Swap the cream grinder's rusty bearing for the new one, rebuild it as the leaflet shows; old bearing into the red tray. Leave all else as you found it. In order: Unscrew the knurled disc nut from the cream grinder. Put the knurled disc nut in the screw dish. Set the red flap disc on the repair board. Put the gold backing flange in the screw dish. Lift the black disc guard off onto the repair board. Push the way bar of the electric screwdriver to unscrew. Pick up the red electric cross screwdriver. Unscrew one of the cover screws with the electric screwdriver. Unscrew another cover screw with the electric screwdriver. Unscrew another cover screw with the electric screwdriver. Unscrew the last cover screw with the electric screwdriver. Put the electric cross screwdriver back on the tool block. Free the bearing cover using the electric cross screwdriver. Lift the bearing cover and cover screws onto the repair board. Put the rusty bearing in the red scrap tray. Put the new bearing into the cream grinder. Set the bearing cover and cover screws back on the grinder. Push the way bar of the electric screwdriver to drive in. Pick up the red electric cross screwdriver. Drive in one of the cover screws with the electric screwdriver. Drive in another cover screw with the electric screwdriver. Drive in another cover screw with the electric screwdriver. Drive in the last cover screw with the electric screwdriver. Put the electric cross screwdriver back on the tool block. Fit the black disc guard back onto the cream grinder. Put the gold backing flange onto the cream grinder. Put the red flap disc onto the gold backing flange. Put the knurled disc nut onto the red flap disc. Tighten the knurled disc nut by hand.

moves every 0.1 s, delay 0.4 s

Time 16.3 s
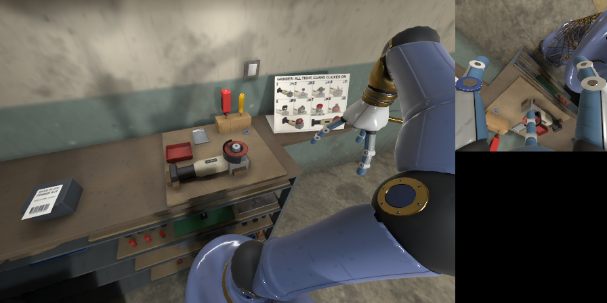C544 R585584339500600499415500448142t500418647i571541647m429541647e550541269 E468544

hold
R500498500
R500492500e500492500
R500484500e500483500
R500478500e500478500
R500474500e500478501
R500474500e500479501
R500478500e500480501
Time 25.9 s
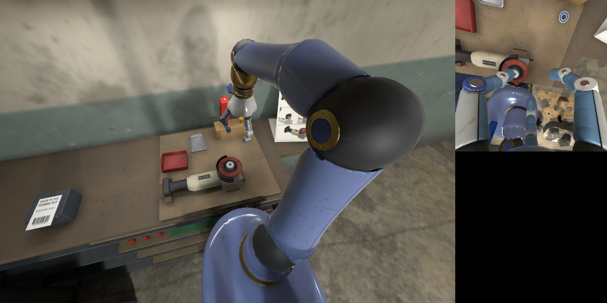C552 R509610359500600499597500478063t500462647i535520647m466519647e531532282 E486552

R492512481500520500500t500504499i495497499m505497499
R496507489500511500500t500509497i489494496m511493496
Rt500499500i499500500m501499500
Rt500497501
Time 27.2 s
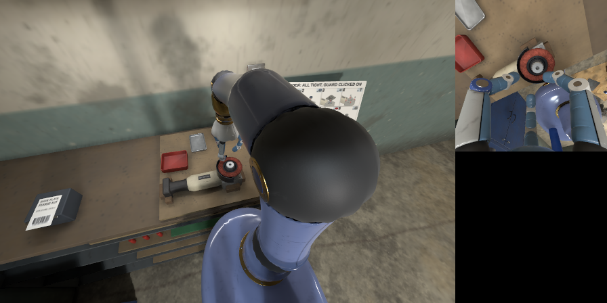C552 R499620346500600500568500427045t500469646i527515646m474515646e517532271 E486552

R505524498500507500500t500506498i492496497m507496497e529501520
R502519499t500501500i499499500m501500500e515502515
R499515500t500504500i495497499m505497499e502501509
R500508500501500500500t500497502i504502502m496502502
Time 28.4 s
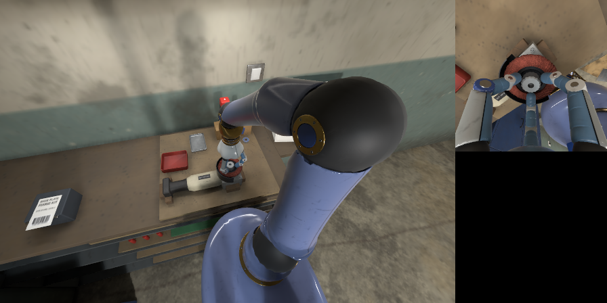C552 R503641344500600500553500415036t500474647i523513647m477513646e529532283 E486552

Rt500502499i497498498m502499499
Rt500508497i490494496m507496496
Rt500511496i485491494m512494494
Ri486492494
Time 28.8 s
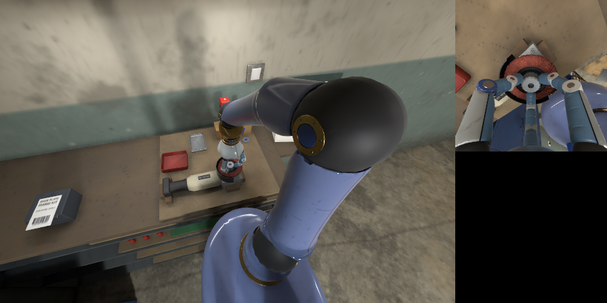C552 R503641344500600500553500415027t500477646i519511647m482510646e529532283 E486552

Rt500510496m512494494
hold
Ri486491493m512493494
Rt500511496
Rm513493494
R500500500500499500500i485491492m513493493
R500500500500492500500m514493493
R500500499500481500500t500512495
R500500499500464500500i485490492
R500500499500450500500i484490492m515493492
R500500499500443500500t500514494i483489491m516492491e503500502
R500500499500441500500
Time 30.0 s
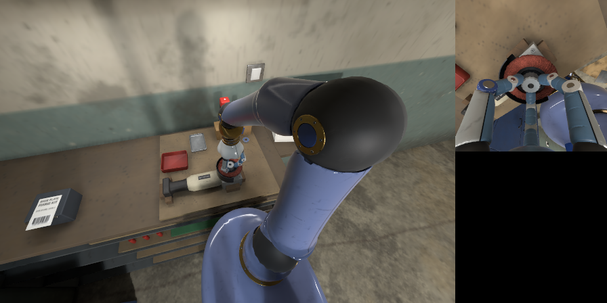C552 R503641344500600500560500420027t500477647i519511647m482510646e529532283 E486552

R499500499500440500500
R499500499500441500500t500513495m515491492e506501503
R499500499500441500500
R499500499500441500500
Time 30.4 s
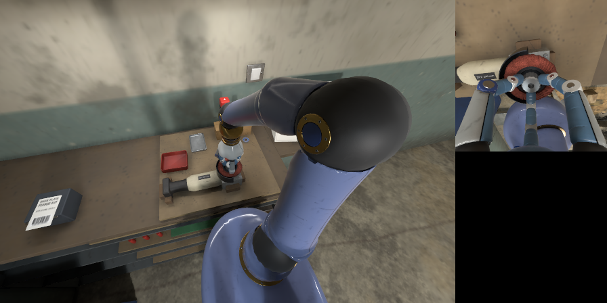C552 R503641344500600500600500493027t500478646i519511647m483510646e531532283 E486552

R500500499500441500500e519504508
R499500499500441500500
R499500498500441500500
R499500498500441500500
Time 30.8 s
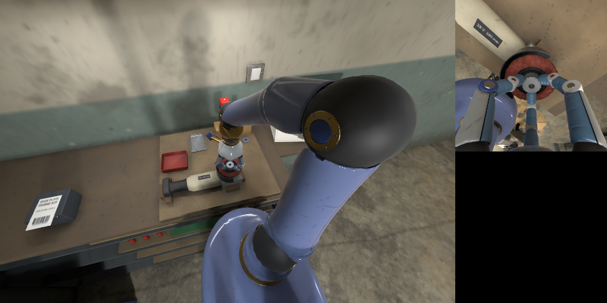C552 R503641344500600500569500573027t500479646i519513647m482511646e535533285 E486552

R499499498500441500500t500510495i484486491m517490491
R499499498500441500500
R499499498500441500500
R499499498500441500500
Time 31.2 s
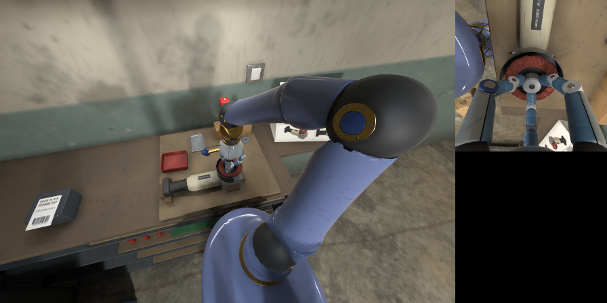C552 R503641344500600500499500600027t500479646i518513647m482511646e547536291 E486552

R500499498500441500500e532527526
R500499497500441500500t500512495i485486491m519492491
R500499497500441500500
R500499497500441499500e522531523
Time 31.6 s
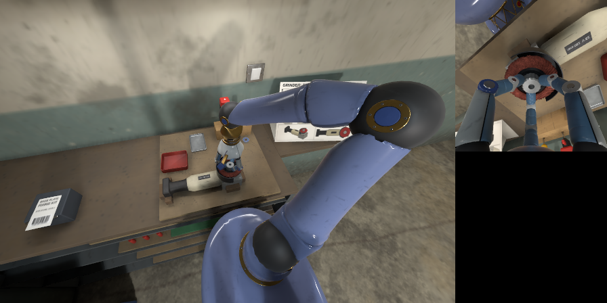C552 R503641345500600501422500562027t500479646i517513647m481510646e562544300 E486552

R500499498500441499500
R500499498500441500500i487487492
R500499498500441500500m520493490e515532521
R501499498500441500500
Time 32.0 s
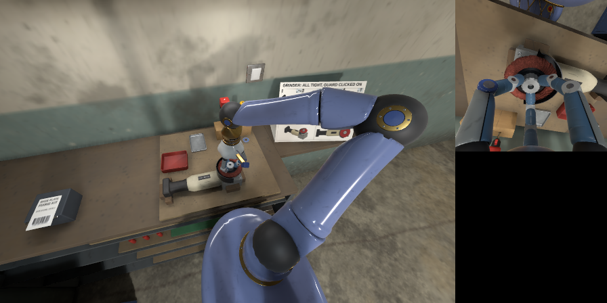C552 R503641345500600500405500468027t500478646i517512646m480510647e574557310 E486552

R501499498501441500500
R501499498501445500500e506528516
R501499499500465500500
hold
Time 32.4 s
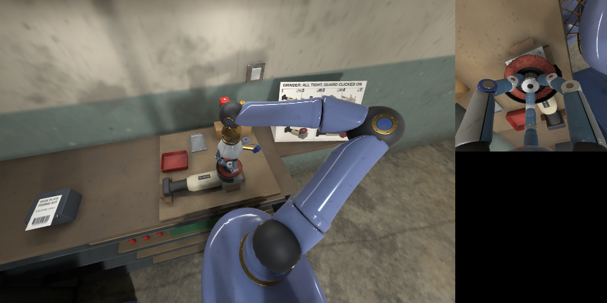C552 R503641344500600500454500411027t500477647i518510647m482509646e580570319 E486552

R500499499500498499500
hold
Ri484490491m517494491
Rt500511496i488492494m513495494
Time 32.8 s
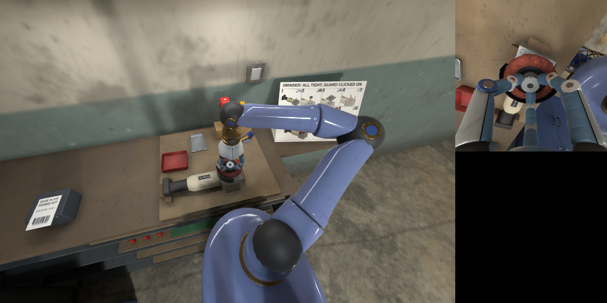C552 R503641344499600500517500401027t500477647i519510647m482510646e582578323 E486552

R501499499500503500500t500504499i496497498m504498498
R501498499500509500500t500499500i501500500m499500500
R501498499500528500500t500499500i501501500m499501500e499487492
R500499500499548500500t500499500i501501500m499501500
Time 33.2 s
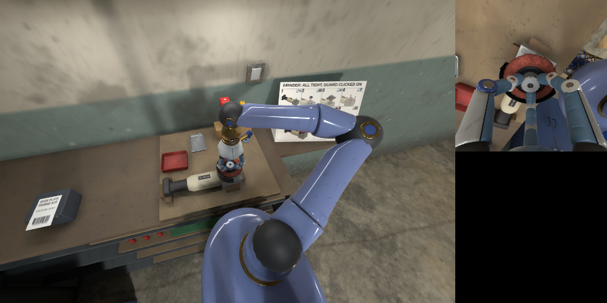C552 R503641344500600500517500401027t500477647i519510647m483510646e581578323 E486552

R500500500499557501500t500498500i502502500m498501500e493473483
R500500500500558500500t500497499i503502500m497501500
R500499500500557500500i503502500e489471481
R500499500500557500500t500499500
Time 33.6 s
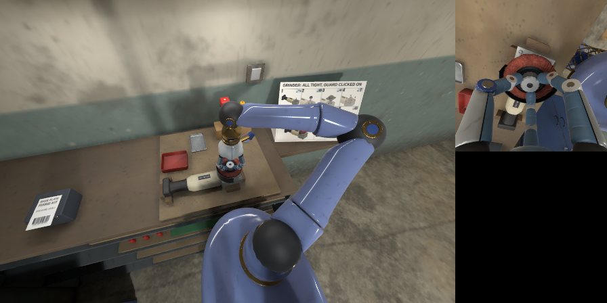C552 R503641344500600500478500403032t500474647i521510647m481512647e580572320 E486552

R500500500499557500500t500501500i502502500m498501500e485473480
R500500500499557501500
R500500500500558501500
R500500500500558500500e476473478
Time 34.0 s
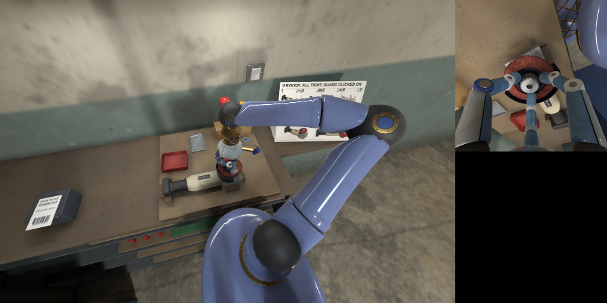C552 R503641344500600500417500445038t500471647i523512647m478513647e575559312 E486552

R500500500500557500500
R501500501499557500500
R500500500499557500500e470480479
R499500500500557500500
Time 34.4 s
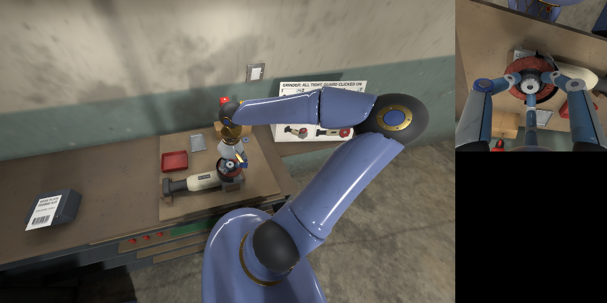C552 R503640344500600500404500528039t500472647i525513647m476514647e565547302 E486552

R500500501500557500500
R500499500500557500500
R500500500500557500500
R501500500500557500500
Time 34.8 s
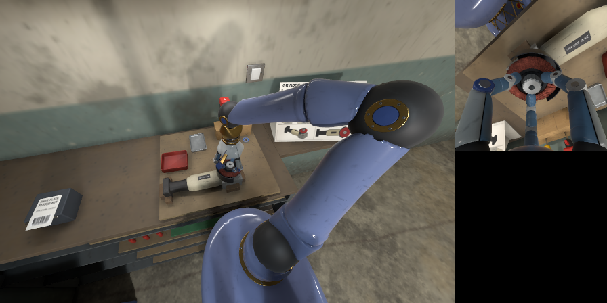C552 R503641344500600500458501591040t500472647i525514647m476514647e551537293 E486552

R500500501500557501500
R500500501500557500500
R500500500500557500500
R500500500500556500500
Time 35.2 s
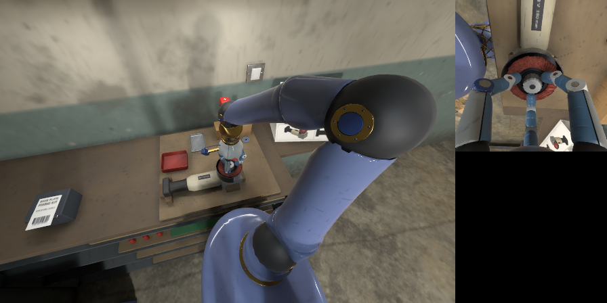C552 R503640344500600500542500591040t500472647i525514647m476514647e536533286 E486552

R500500500500557500500
R500500500500557500500
R500500500500557500500
R500500500500554500500t500503500i497499500m503498500
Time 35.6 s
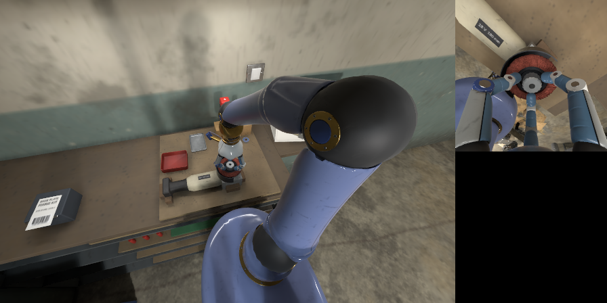C552 R503640344500600500599500517040t500472647i525514647m476514647e531532283 E486552

R500500500500540500500t500505500i495498500m504497500
R500500500500523500500t500505500i495497500m505497500
R500500500500507500500t500505500i495497500m505497500
R501500500500493500500t500500499i499499500m505498500
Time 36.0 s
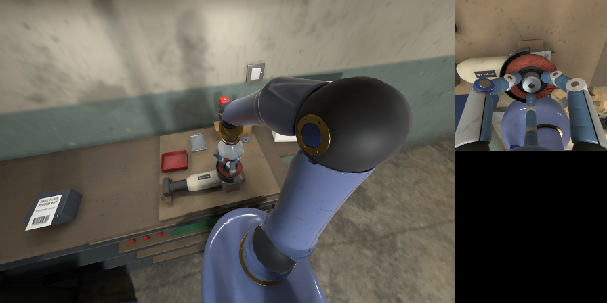C552 R503640344500600500578500438039t500473647i524514647m477513647e530532283 E486552

R501500500500471500500t500502499i497499499m501499499e500499501
R500500500500451499500t500507497i492495496m508496496
R500500500500443499500t500512496i487492494m513494494
R500500500500442500500t500515494i483488491m518492491e502501500
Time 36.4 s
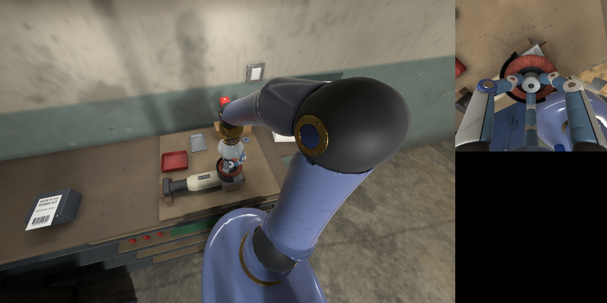C552 R503640344500600500566501425030t500477647i521512648m481511647e530532282 E486552

R500500499500441500500
R500499499500441500500
R500499500500441500500t500512495m516491491
R500500500500441500500m516490491
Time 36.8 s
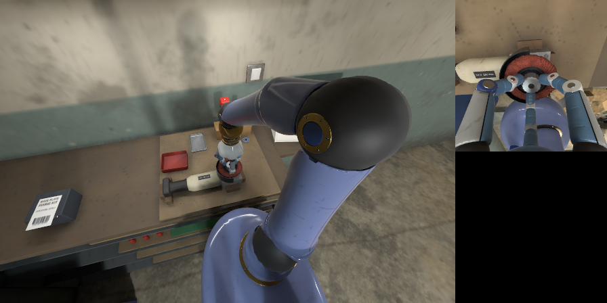C552 R503641344500600500599500485028t500478646i519512647m482510646e531532283 E486552

R499500499500442500500e519503509
R499499499500442500500
R499499499500441500500
R499499499500441501500
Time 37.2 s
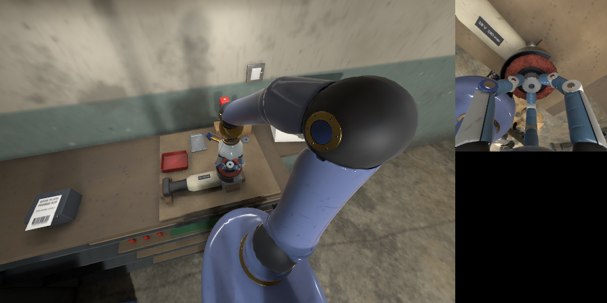C552 R503641344500600500566500575027t500479646i519512647m482510646e536533285 E486552

R499499498500442500500
R499499498500442500500
R499499498500441500500i485486491m518491491
R499499498500441500500
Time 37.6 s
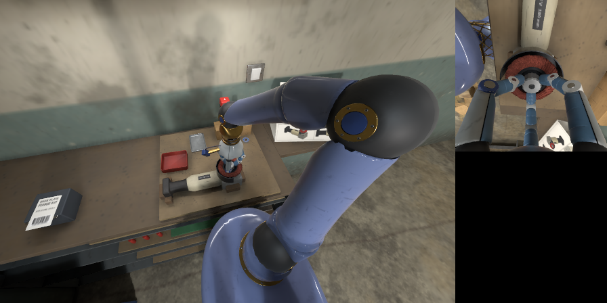C552 R503641345500600500495500600027t500479646i519512647m482510646e548536291 E486552

R499499498500441500500e531527525
R499499498500442500500
R500499497500442500500e525529524
R500498497500441499500
